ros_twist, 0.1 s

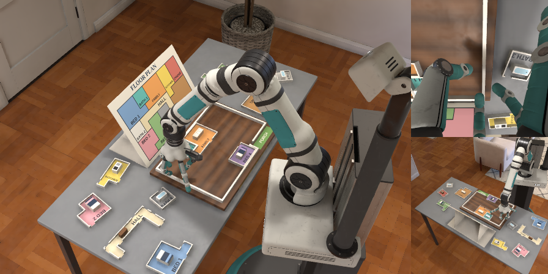R 502 -134 85, 0 0 -100, 97 25 0, 47, tips 0 -32 147, 112 -37 129, 18 25 146, -18 25 147, -112 -36 130. Base. Camera 214 949 1505, 11 -66 -75, -99 -17 0

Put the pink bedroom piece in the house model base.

twist: {linear: {x: 0.224, y: 0.146, z: 0.000}, angular: {x: -0.04, y: -0.01, z: 0.66}}
gripper: {position: 0.047}
thumb: {thumb_x: 0.000, thumb_y: 0.000, thumb_z: 0.000}
index: {index_x: 0.000, index_y: 0.000, index_z: 0.000}
middle: {middle_x: 0.000, middle_y: 0.000, middle_z: 0.000}
ring: {ring_x: 0.000, ring_y: 0.000, ring_z: 0.000}
little: {little_x: 0.000, little_y: 0.000, little_z: 0.000}
cmd_vel: {linear: {x: 0.000, y: 0.000}, angular: {z: 0.00}}
